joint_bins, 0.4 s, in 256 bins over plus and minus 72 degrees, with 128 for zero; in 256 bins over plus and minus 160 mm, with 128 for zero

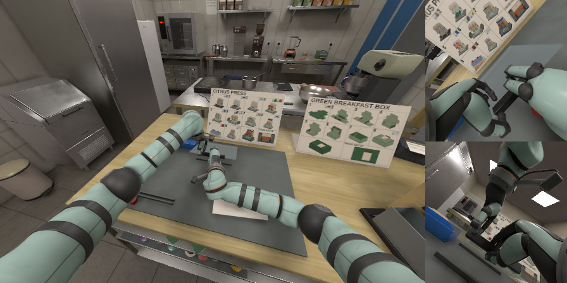R joints 59 18 -64 84 -8 -83 124, 625 24 92, 74 14 -66, 67 -15 72, 13, tips 12 27 105, 17 51 105, 3 53 105. L joints 73 18 -34 57 72 -102 56, 638 71 88, -27 6 -96, -94 21 27, 16, tips 15 -18 91, 16 -57 92, 6 -37 55. Torso joints 235. Base. Camera 157 3 551, 78 3 -63, 3 -100 0

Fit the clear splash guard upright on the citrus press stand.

128 128 128 128 128 128 128 0 128 128 128 128 128 128 128 128 128 130 128 129 126 129 126 128 59 128 127 128 127 128 128 128 128 131 128 128 128 128
